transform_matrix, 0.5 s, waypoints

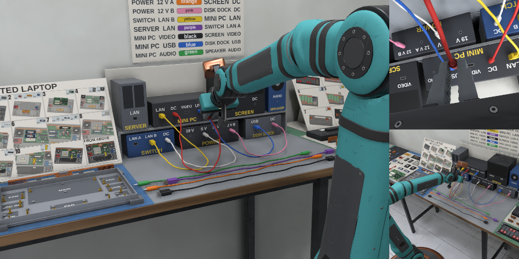R 682 -79 149, 82 -9 -56, 11 99 -1, 11. Camera -426 499 415, 88 -42 -24, -44 -90 -4
matrix: -0.556 0.107 0.824 0.682 0.051 0.994 -0.094 -0.079 -0.830 -0.010 -0.558 0.149; gripper: 0.011

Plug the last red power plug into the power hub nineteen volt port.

matrix: -0.554 0.055 0.831 0.765 0.026 0.998 -0.049 -0.075 -0.832 -0.006 -0.555 0.071; gripper: 0.000
